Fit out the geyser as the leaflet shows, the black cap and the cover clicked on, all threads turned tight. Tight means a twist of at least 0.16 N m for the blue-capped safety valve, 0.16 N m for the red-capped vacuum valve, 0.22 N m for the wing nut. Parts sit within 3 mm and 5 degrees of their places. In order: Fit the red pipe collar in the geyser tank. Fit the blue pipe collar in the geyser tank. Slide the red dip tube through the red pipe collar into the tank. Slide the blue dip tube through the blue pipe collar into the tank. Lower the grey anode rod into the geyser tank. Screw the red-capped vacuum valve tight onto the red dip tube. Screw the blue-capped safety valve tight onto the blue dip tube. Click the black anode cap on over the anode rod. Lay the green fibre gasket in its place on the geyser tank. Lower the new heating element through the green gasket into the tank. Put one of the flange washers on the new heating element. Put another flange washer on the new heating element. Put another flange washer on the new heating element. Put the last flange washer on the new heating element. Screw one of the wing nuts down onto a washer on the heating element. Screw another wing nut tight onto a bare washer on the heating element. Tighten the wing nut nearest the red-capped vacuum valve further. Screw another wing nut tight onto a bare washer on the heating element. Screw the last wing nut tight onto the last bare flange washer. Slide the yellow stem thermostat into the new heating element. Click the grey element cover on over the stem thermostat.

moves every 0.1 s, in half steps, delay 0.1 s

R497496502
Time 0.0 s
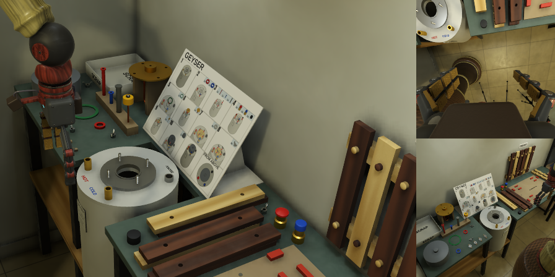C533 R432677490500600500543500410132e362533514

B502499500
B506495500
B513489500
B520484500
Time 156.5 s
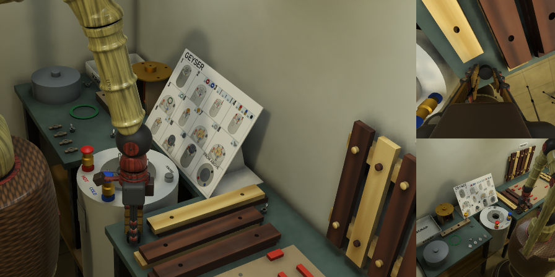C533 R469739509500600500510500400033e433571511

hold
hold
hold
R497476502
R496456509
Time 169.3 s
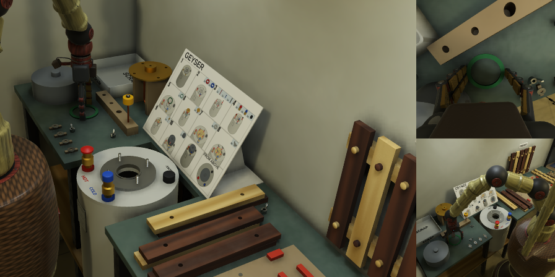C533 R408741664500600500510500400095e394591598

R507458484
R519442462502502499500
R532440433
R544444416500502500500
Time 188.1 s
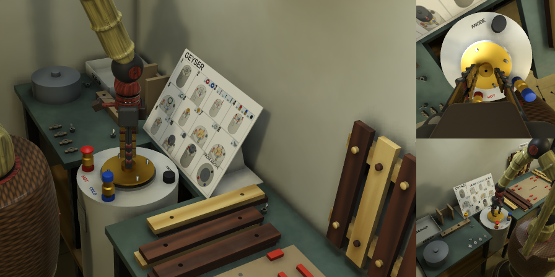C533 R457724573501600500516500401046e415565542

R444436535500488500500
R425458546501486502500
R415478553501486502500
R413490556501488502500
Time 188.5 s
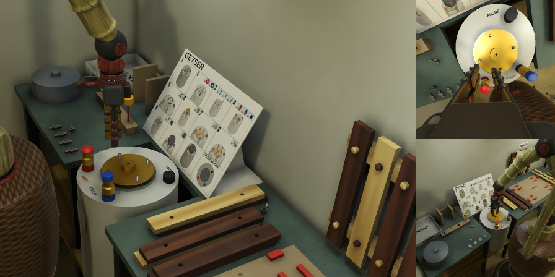C533 R442712582502600500525500403031e400557539

R410496556501488502500
R410500556501486502500
R409508554501486502500
R412520552502486503500
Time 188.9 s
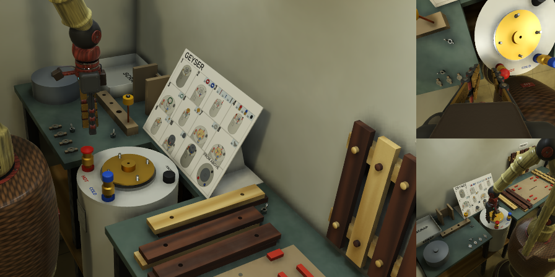C533 R426712593502600500533499406030e394557542

R421540547502488503500
R436556537502490503500
R458562524502492503500
R480558510
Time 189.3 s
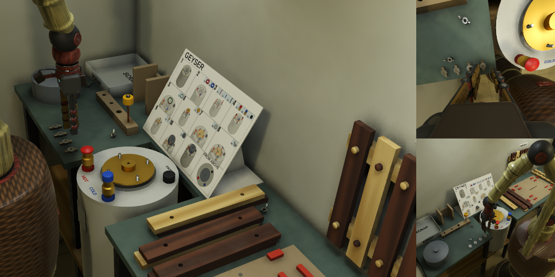C533 R411722602501600499541499409031e391561552

R491544501
R497528495
R499514498
R499508498
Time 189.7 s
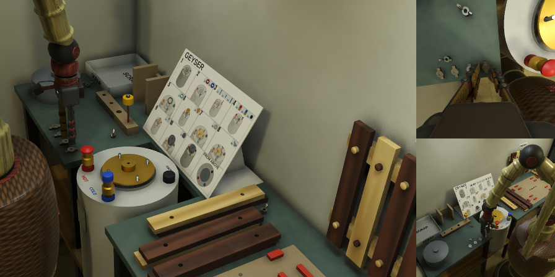C533 R410730603500600500542500409031e393566560

R499504498
hold
hold
R498498497
hold
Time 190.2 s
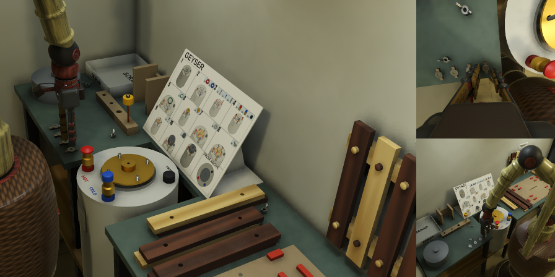C533 R410731604500600500542500409030e394568561

hold
R501514497
R501530497
R501534497
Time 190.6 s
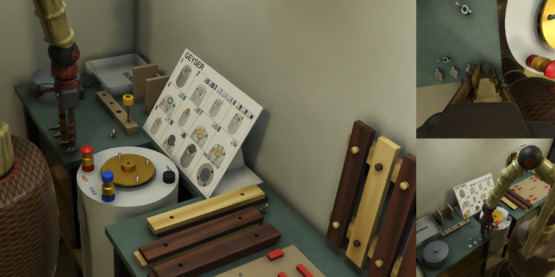C533 R410733603500600501542500409031e394568562

R499524498
R498510497
hold
hold
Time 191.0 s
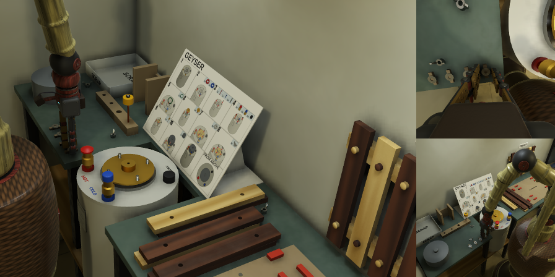C533 R410739603500600500542500409030e396572566

R501498497500500500488
hold
hold
hold
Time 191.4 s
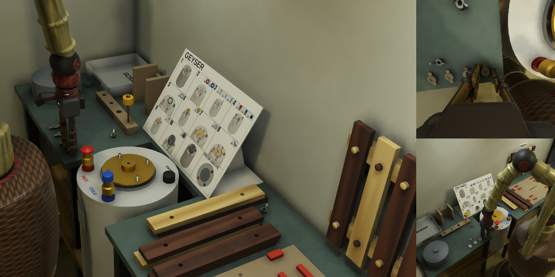C533 R410739603500600500542500409030e396572567

R498496497
hold
R499496498500500500496
hold
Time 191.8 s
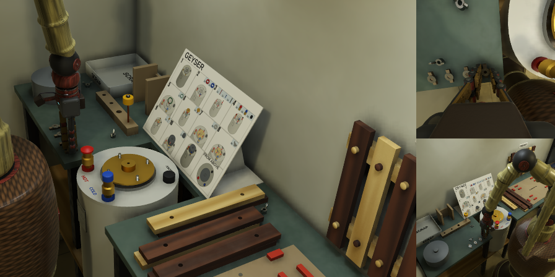C533 R410739603500600500542500409021e396572567

hold
hold
R502476496
R511456491
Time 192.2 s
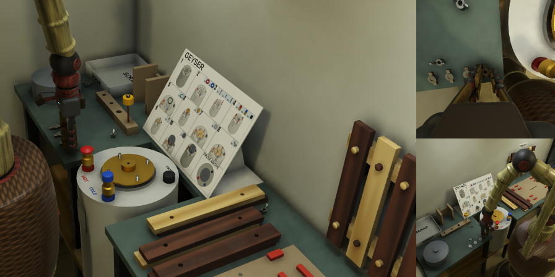C533 R410737603500600500542500409021e396571566

R538440481
R563440468500498500500
R585448462
R596460454
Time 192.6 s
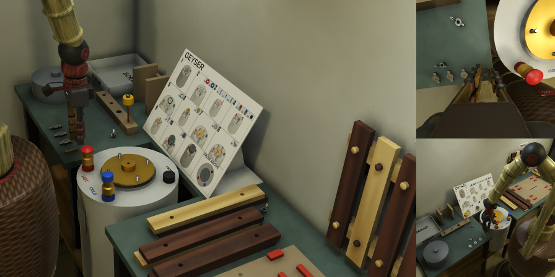C533 R422726598499600501543501410020e398564554

R600470452
R600474452
R589484457
R577496464
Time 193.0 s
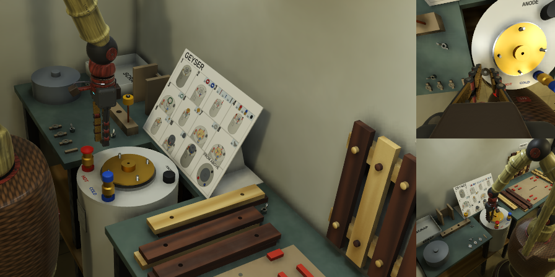C533 R440721589499600501543501410020e404562548

R550508474
R528514485
R512514493
R504510495
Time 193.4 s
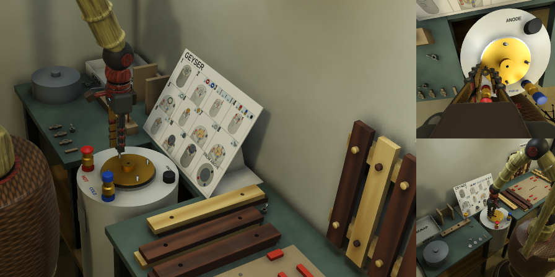C533 R450723585500600500543500410020e410564547

R500504496
R501500497
hold
hold
R499498498
